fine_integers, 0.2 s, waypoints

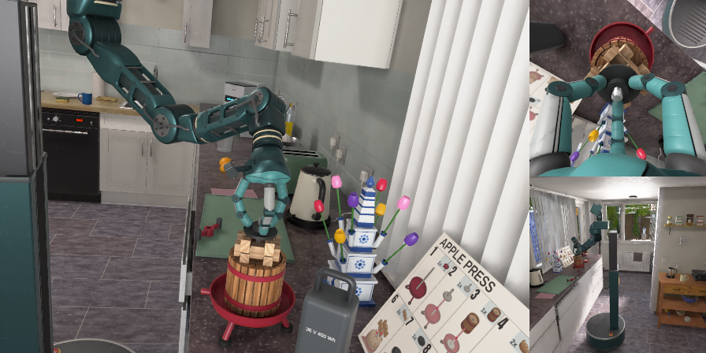R 431 -494 1096, 0 -7 -100, 10 99 -7, 38, tips 0 -27 152, 23 13 151, -24 14 151. Base. Camera 167 -1250 1452, 31 90 -30, 95 -29 12
43114,-49377,109615,1639,31314,-1051,3820,0,-2746,15164,2337,1349,15074,-2404,1388,15101,0,0,0

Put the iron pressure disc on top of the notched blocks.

43219,-49195,111800,1502,31318,-1048,4478,0,-2946,15164,2837,1649,15174,-2804,1588,15201,-1,0,-2
